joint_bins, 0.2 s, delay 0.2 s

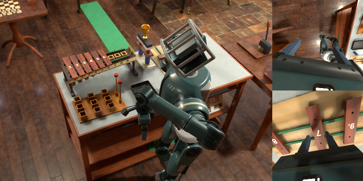R joints 101 139 -125 69 -87 61 -88, -87 -695 63, 0 1 -100, 34 -94 0, 50. L joints 3 125 31 117 -43 98 -140, 292 297 508, 0 0 -100, 0 -100 0, 110. Torso joints 494. Base. Camera 418 1110 1577, -8 -70 -71, -100 9 2

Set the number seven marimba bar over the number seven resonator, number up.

138 126 118 118 127 123 124 116 128 127 128 128 128 128 128 255 128 128 128 128
